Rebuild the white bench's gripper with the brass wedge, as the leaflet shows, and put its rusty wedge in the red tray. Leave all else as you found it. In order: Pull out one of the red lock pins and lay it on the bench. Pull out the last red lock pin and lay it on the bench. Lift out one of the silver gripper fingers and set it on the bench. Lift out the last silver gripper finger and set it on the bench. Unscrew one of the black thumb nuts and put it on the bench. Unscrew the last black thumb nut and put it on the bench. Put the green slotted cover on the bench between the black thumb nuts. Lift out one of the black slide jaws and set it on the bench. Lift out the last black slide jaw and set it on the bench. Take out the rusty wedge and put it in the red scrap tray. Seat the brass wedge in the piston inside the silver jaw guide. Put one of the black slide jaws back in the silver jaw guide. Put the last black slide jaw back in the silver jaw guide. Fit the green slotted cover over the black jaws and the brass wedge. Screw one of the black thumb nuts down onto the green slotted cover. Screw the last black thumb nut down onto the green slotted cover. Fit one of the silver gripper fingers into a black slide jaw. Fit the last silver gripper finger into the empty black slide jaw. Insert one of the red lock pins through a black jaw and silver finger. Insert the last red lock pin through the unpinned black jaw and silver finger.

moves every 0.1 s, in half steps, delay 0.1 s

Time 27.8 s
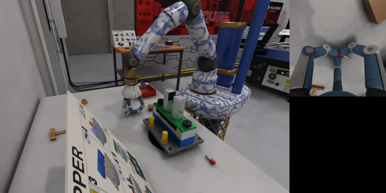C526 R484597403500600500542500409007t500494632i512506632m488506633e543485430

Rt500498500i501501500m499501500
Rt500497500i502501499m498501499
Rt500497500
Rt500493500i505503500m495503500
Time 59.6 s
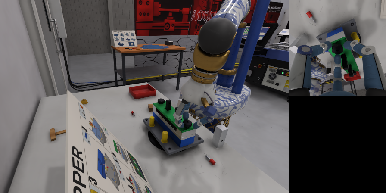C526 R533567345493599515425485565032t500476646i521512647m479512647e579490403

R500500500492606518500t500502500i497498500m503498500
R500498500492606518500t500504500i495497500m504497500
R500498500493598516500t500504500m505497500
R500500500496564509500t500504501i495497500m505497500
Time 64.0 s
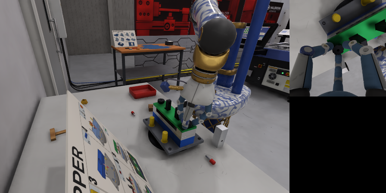C526 R533567345493599515561493579026t500480646i520510648m483512646e553489414

R500498500492612518500t500499500
R500500500491612517500t500499500i501501499m499500500
R500500500493612516500m499500500
R500500500494612517500t500499500i500501499m498500500e526496489
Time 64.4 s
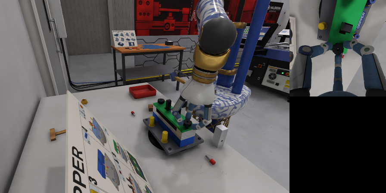C526 R533567345493599514599506509030t500478646i521511647m481512646e558488412

R500500500492612518500
R500498500492612518500t500499501
R498498501491612517500
R500500500491612517500
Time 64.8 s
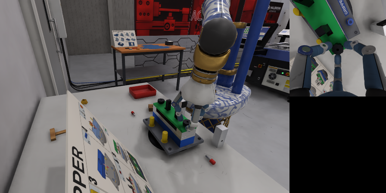C526 R533567345493599515565516426032t500476647i521512646m479512646e564487410

R500500500493612516500
R500500500494612517500
R500500500492612518500
R501498502492612518500
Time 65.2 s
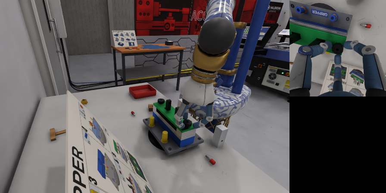C526 R533567345493599515498515401032t500476647i521512646m479512646e567487409

R501498502491612517500
R500500500491612517500
R500500500492612518500
R498500501492612518500
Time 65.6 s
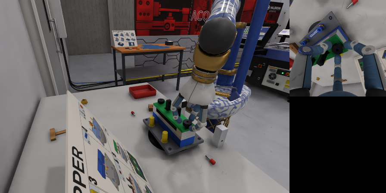C526 R533567345493599515419503442032t500476647i521512646m479512646e572488407

R500500500492612518500
R500498500491612517500
R500498500491612517500
R500500500492612518500e527508487
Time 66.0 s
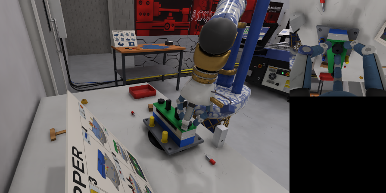C526 R533567345493599515403490520032t500476647i521512646m479512646e576489405

R500500500492612518500
R500500500492612518500
R499500503491610517500
R500500500491610517500t500504499i498499500m501499500
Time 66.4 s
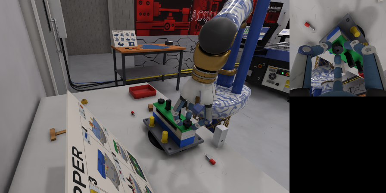C526 R533567345493599515450483585032t500476647i521512646m479512646e581490402

R500498500492612518500t500506499i496498500m503498500
R500498500494606517500t500505500i496498500
R500500500495566512500t500504500i496498500m503498500
R500500500498524504500t500499500i496498500m503498500
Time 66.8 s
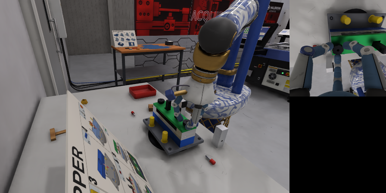C526 R533567345493599515519486597026t500480647i518511647m481511646e584492400

Rt500501500i499500500m499500500
Rt500505498i495498497m504498498
R500500500502492499500t500507497i493496496m507496497
R500500500503456494500t500504498i495497497m504497498
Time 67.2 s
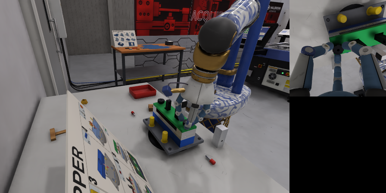C526 R533567345493599515529488595023t500482647i517510646m482510646e584492400

R501500502506416487500i495498498
R501500502507394484500i495497498m505498498
R500500500509390483500t500505498
R500500500508390482500i495496498m507498497
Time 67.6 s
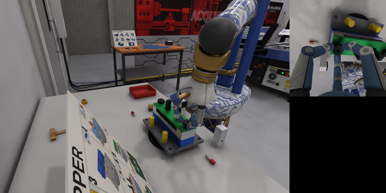C526 R533567345493599515478484596023t500481646i516510646m482509646e582491402

R498500501508392482500
R499500503508390482500t500505498m508498497
R499500503509390483500
R498500501509390483500
